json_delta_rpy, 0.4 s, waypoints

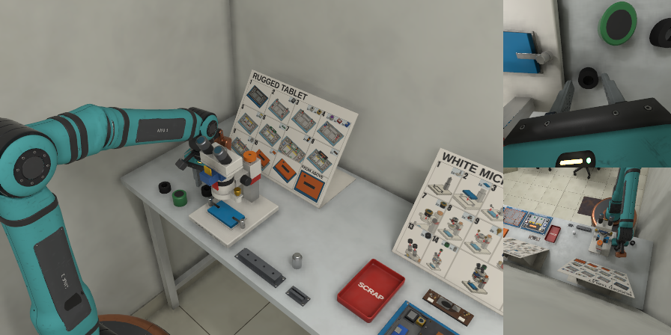R 575 170 34, 0 -1 -100, -38 93 -1, 52. Base. Camera 28 -745 934, 49 61 -62, 77 -64 -3

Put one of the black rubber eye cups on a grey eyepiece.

{"arm": {"position": {"x": -0.6, "y": 1.8, "z": -13.1}, "grip": 0.43}, "base": {"forward": 0.5, "left": 0.0, "turn_left": 0.0}}
